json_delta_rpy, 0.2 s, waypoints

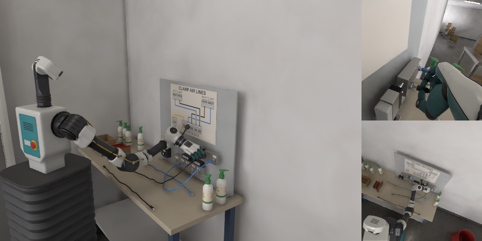R 559 -556 180, 37 -38 -85, -35 -90 25, 0, tips 16 36 106, 19 57 108, 6 45 62, -10 43 55, -22 42 51. Base. Camera -784 -1296 809, 81 53 -26, 55 -84 0

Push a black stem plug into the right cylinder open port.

{"arm": {"position": {"x": 0.9, "y": 1.4, "z": 0.3}, "rotation": {"roll": -0.1, "pitch": 0.1, "yaw": 0.1}, "thumb": {"thumb_x": 2.6, "thumb_y": 12.2, "thumb_z": -6.5}, "index": {"index_x": 3.0, "index_y": -14.3, "index_z": -8.8}, "middle": {"middle_x": 0.0, "middle_y": 0.0, "middle_z": 0.4}, "ring": {"ring_x": -0.4, "ring_y": -0.4, "ring_z": 0.2}, "little": {"little_x": 0.8, "little_y": -0.9, "little_z": 0.8}}}
